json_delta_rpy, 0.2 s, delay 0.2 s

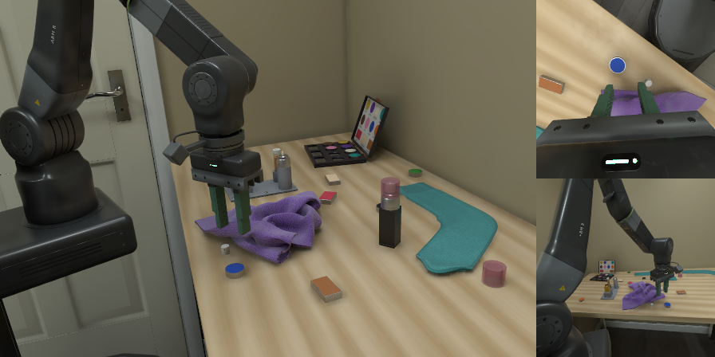R 249 -412 80, 1 0 -100, -29 96 0, 38. Base. Camera -64 -1005 391, 52 79 -34, 82 -57 -8

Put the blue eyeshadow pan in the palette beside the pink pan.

{"arm": {"position": {"x": -2.5, "y": -2.5, "z": -8.1}}}
